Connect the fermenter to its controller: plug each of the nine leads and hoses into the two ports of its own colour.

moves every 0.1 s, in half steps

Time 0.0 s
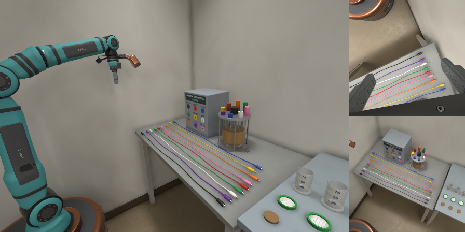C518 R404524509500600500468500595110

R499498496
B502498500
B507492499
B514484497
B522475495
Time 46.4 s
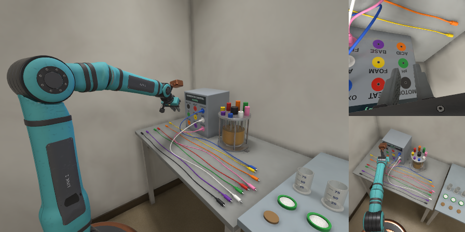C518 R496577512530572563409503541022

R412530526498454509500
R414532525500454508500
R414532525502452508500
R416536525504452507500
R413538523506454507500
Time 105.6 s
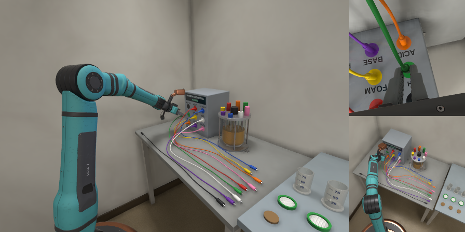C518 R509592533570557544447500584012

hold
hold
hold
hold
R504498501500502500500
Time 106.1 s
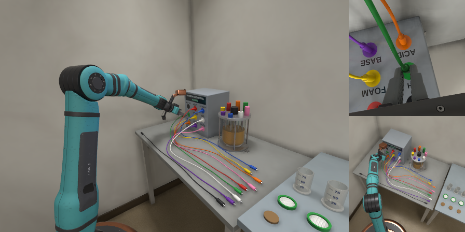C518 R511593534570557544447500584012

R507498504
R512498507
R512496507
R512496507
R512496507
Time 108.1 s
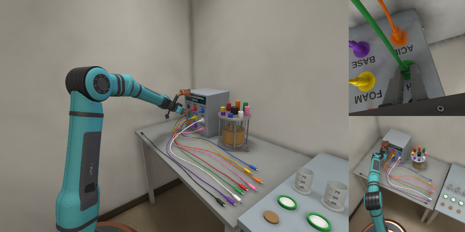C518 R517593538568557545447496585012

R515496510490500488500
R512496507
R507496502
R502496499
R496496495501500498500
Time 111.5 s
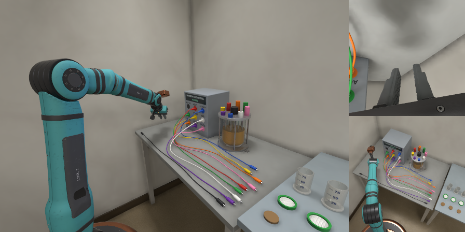C518 R470595530514576563402500521022

R432514489505456509500
R432516489507456508500
R432516489509456508500
R430518487510458507500
R430518487512458507500
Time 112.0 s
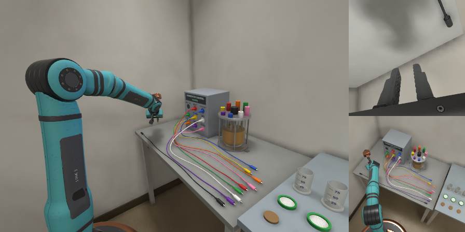C518 R455599528488572568401495488022

R430518487514458506500
R429518485516458506500
R429520485520460505500
R429522485522462504500
R433520486521466502500
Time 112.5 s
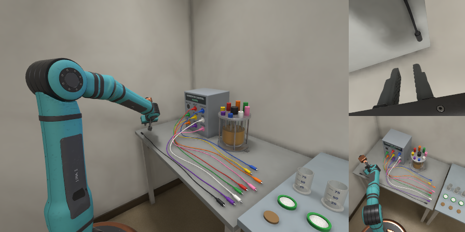C518 R439604525465562570409496458022

R443522490517470501500
R455526497513480500500
R470532503509488502500
R482522503504494501500
R492510500
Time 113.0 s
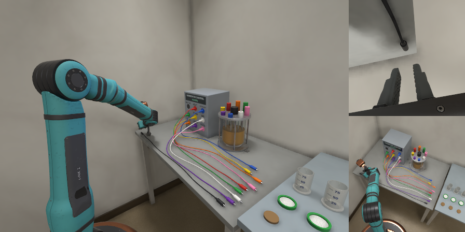C518 R432610525456556570415500447022

hold
hold
R492512509
R485528519
R479542527
R478542525500502500500
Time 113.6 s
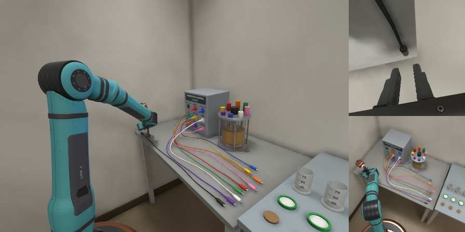C518 R429614528455556570416500446022

R484534517
R491528511
R493522506
R495520504
R496514501
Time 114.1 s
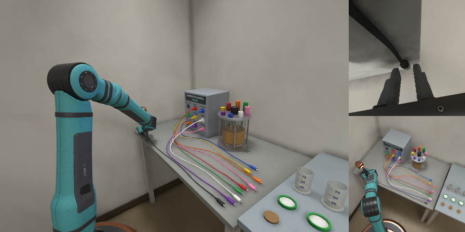C518 R427621532456556570415500447022

hold
hold
hold
R499496498500500500478
hold
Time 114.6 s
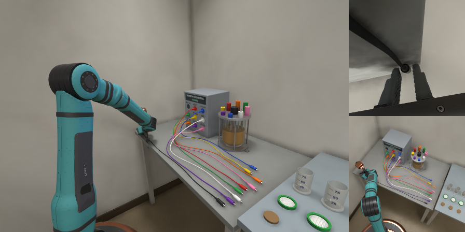C518 R427622532456556570415500447013

hold
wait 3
R499476498
R499454498
R506428498498504501500
R516418497494508500500
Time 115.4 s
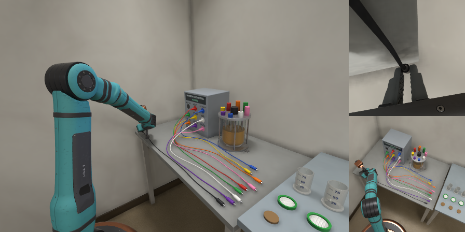C518 R427616532456556570415499448012

R535408498489518499500
R551404497485526500500
R564406498481534499500
R570412498481536499500
R573420499480540497500
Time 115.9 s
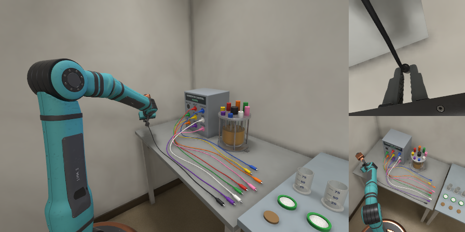C518 R439596531470565570406494466012

R572426498482542497500
R570434496486542494500
R570440496488542493500
R568448497490544493500
R566452497491544492500
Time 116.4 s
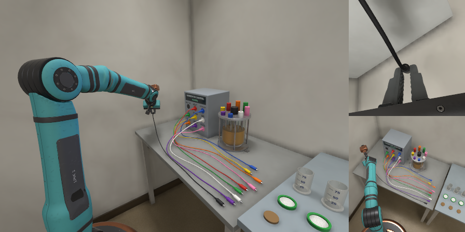C518 R455582531494574567400494498012

R563458496493544492500
R565462495495544491500
R565468495497544490500
R565474495499544490500
R563478496503544489500
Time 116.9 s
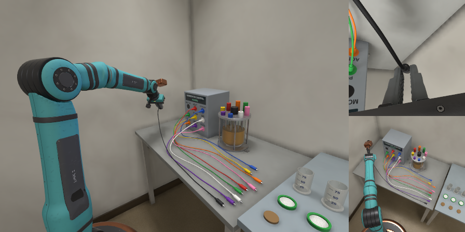C518 R469575530519576563404500528012

R563480496505544490500
R563484496507544490500
R565490493507544490500
R565494493509542489500
R565498493513542488500
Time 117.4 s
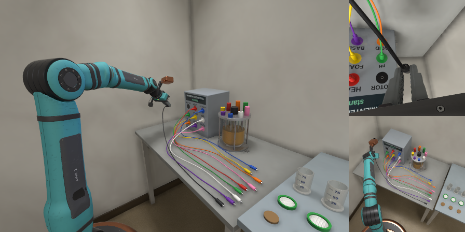C518 R485571529547570554421505562012

R563504494516540489500
R563508496516538489500
R563510500516534489500
R562512505514530492500
R560516512510522493500
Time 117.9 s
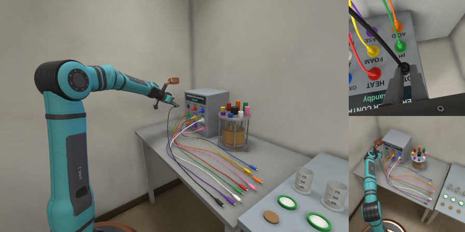C518 R500573529566559546442501581012

R558518519505514496500
R550516523
R540514524
R525506514
hold
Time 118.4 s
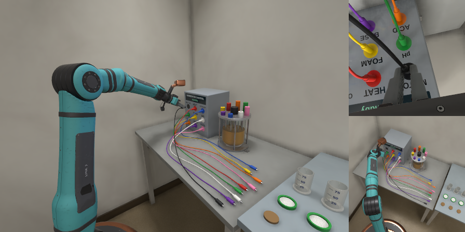C518 R511577534570557543447500585012

hold
hold
hold
hold
R502498501502500499500
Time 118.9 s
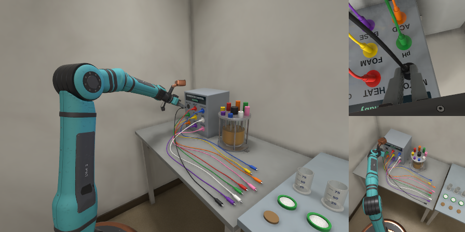C518 R511577534570557543447500585012

R508498506
R510498507
R512496507
R512496507
R512496507
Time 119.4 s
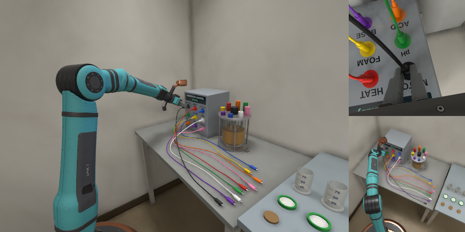C518 R514577536570557544447500585012

R513498509504500501500
R512496507507500502500
R512494507514500506500
R515494508519500509500
R515494508526500511500
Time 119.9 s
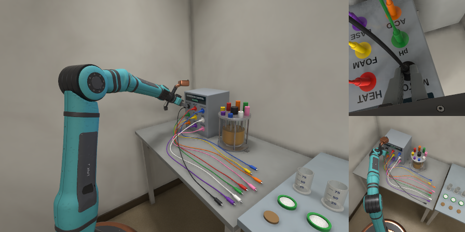C518 R516577537568557547447492585012

R517494509526500511500
R515494508519500507500
R510494505511500503500
R510496505506500498500
hold
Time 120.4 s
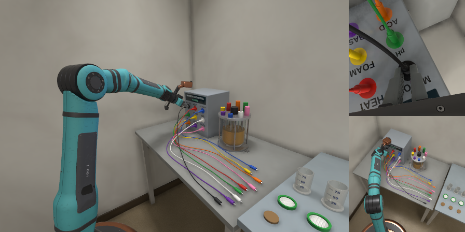C518 R517577538564556553448479583012

hold
R512496507495500491500
R515496510487500485500
R515496510480500481500
R516496512479500479500
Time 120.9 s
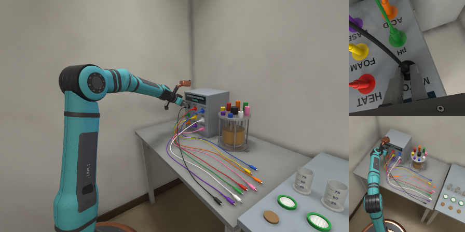C518 R517577538567557547448491585012

R515496510485498484500
R515498510492498488500
R510498507498498492500
R507498502
R500498500501500498500
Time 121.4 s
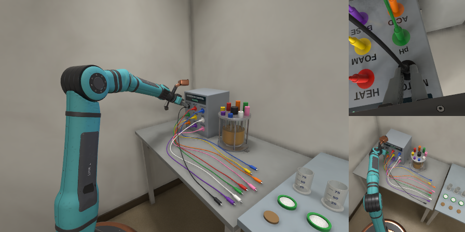C518 R517577538570557544447500585012

R497498497
R494498495500500500500
hold
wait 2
R499498498
R502498499500500500510
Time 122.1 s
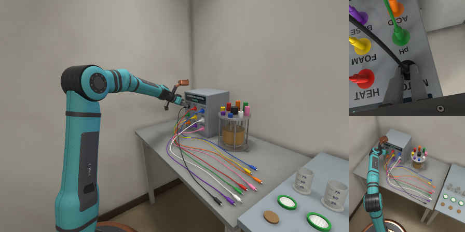C518 R517577538570556544447500585012

hold
hold
hold
hold
hold
R486482489
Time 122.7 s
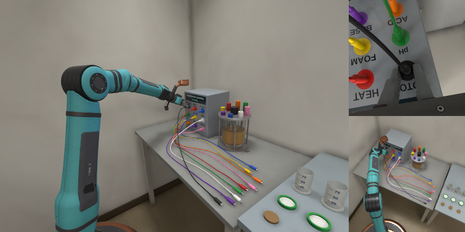C518 R517577538570556544447500585022

R473466479
R456448465496498501500
R447440455491494505500
R442440444481488508500
R441438434472484512500
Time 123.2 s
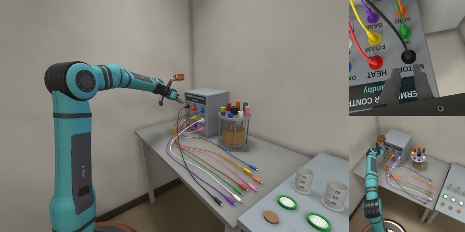C518 R507566530566562543443504582022

R441440426467480514500
R444444423465480515500
R453448420464478513500
R467454418464476513500
R487464414464474513500
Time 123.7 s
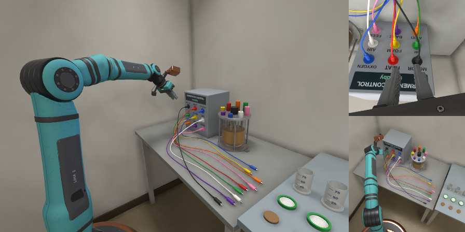C518 R496555512552578533429518568022

R506472413464474513500
R528482410465474510500
R546488409467472508500
R560496405467470508500
R568498405468470505500
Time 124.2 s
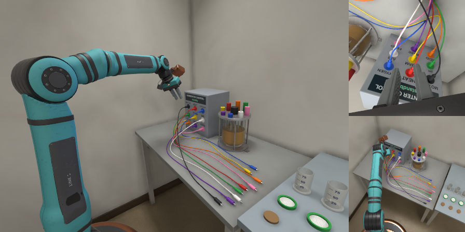C518 R504552492540589521414527544022

R574502405468470505500
R577502407468470505500
R576502405466470506500
R576502405466470506500
R576502405466470506500
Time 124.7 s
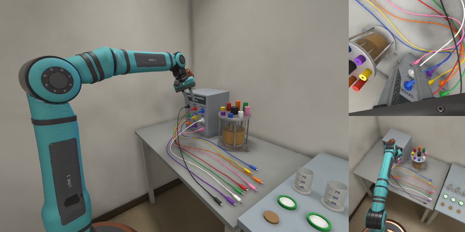C518 R522553471532595507406530515022

R576502405468470505500
R576504405468470505500
R576508403468470505500
R578518402466470506500
R579526402466472506500
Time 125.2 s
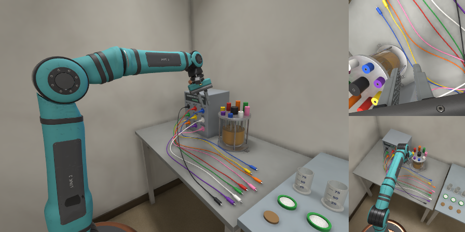C518 R539556450527596490404525484022

R578540402466472506500
R574552405468474505500
R570566411470474505500
R567574416472478504500
R562584419474480504500
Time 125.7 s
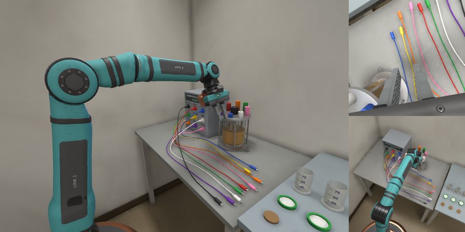C518 R555570429526593474409514461022

R558592427476482503500
R554596430476482505500
R552598435478482504500
R550602442480484504500
R544606452484488503500
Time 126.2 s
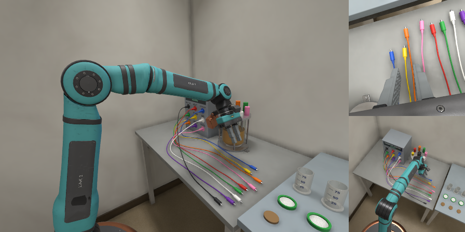C518 R567592414527588462415503447022

R537600468488492501500
R528594481492494500500
R517576493
R510556499
R504530501
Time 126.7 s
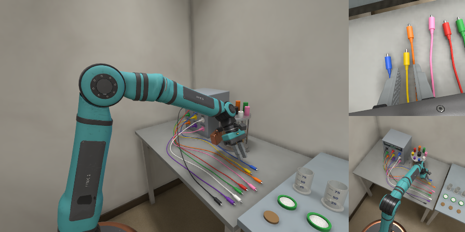C518 R572611411527587458417500445022

R502512499
hold
hold
hold
R504512501500498500490
R509528502500496500500
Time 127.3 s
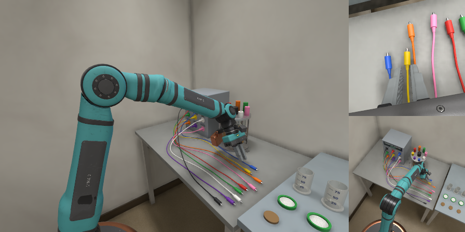C518 R573613412528587458417500444012

R509538502
R507536502502496499500
R502528501
R502524499
R501520498
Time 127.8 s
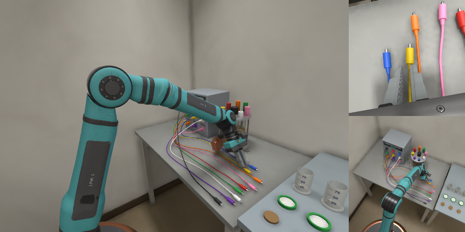C518 R575621412529587459418500442012

R499518498
R499512498
R498504499500500500512
R495498497
R492498494500500500510
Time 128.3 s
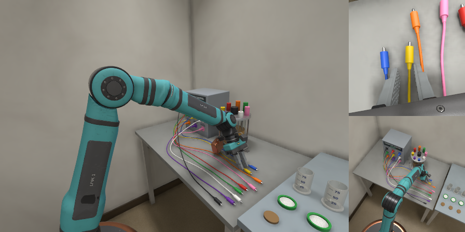C518 R574623412529587459418500442033

R491498492
R491498492
R492498494
hold
hold
